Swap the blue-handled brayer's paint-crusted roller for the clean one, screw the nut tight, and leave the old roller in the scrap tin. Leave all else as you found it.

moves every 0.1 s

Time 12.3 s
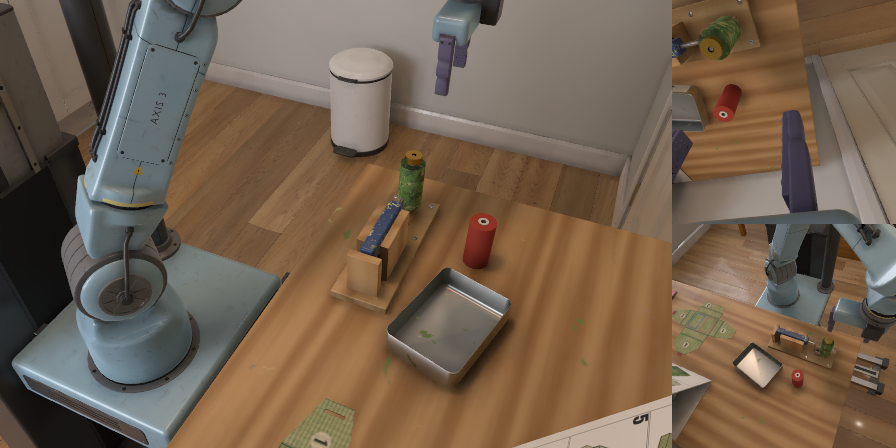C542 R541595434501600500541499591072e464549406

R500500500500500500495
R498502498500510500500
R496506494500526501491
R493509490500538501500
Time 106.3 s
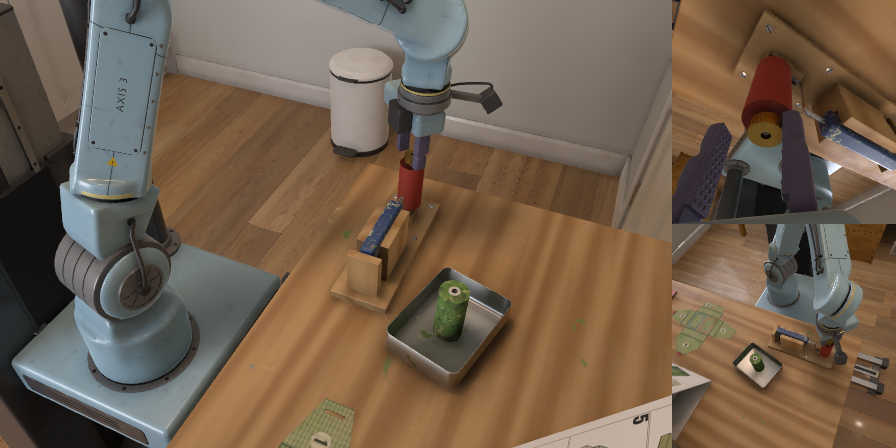C542 R528624417500600500536500407040e451545408

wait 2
R501497499
R501491498
R501481497500500500514
R501471498
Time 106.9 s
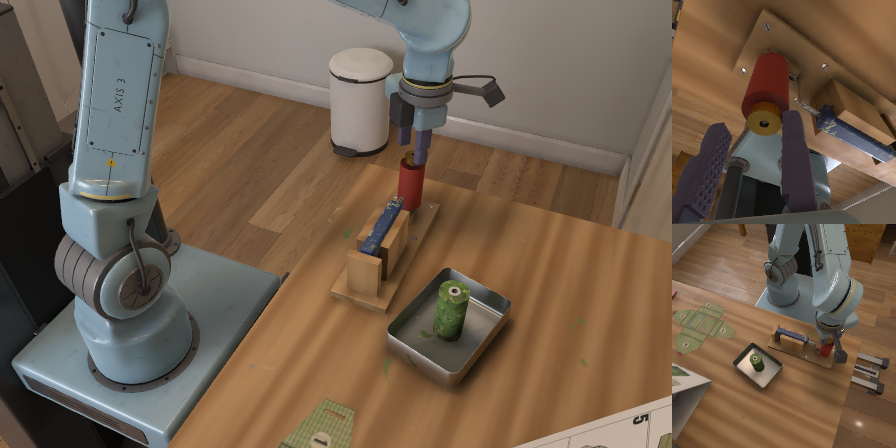C542 R528620417500600500536500407041e450545407

R501463499500500500525
R500461500
R500465501500500500509
R500474501
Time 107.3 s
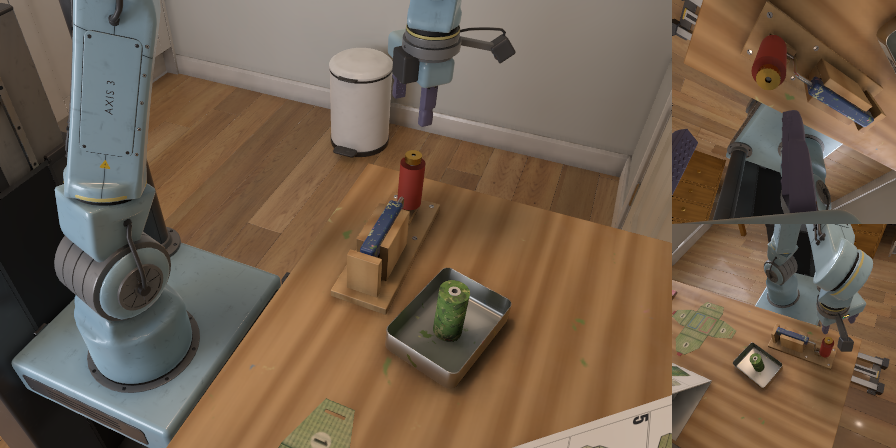C542 R528604416501600500536500407071e448543403

R500483500
hold
hold
hold
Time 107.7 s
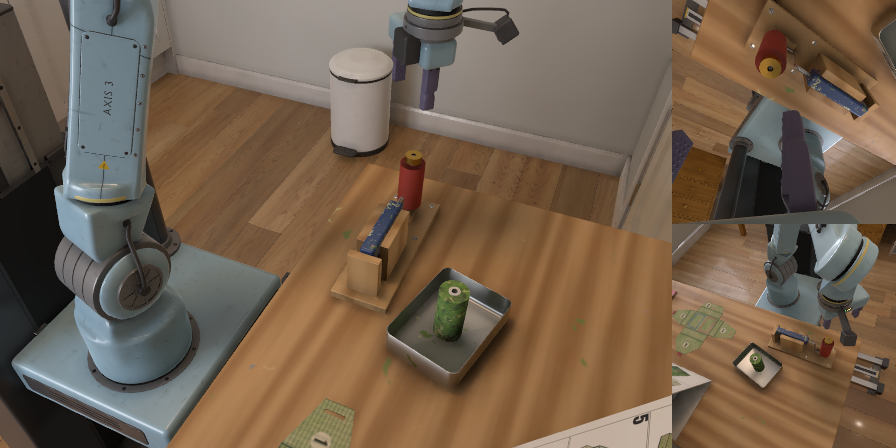C542 R528599416500600500536500407072e447543403

hold
hold
hold
hold
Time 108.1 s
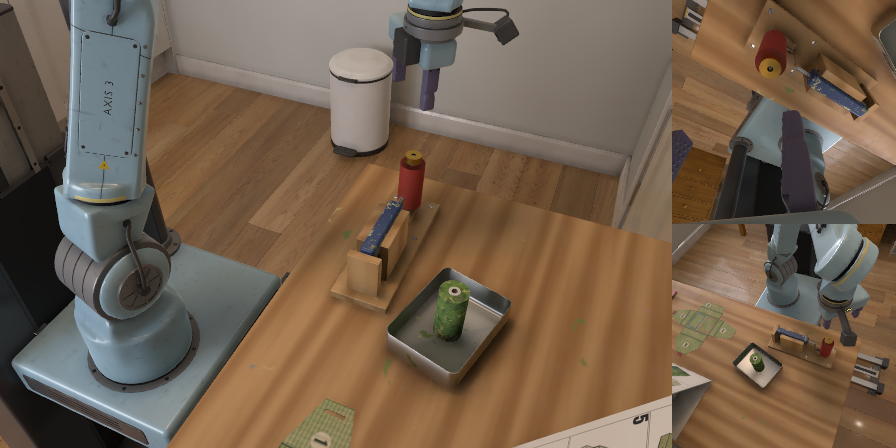C542 R528599416500600500536500407072e447543403

hold
hold
hold
hold
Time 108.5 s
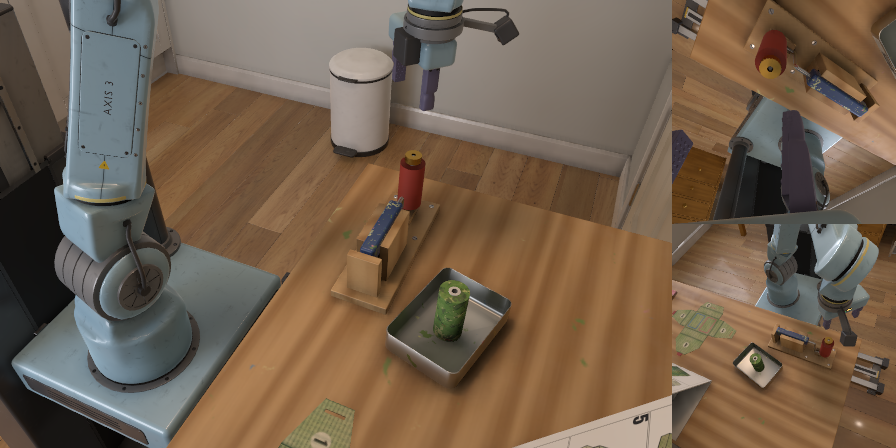C542 R528599416500600500536500407072e447543403

done
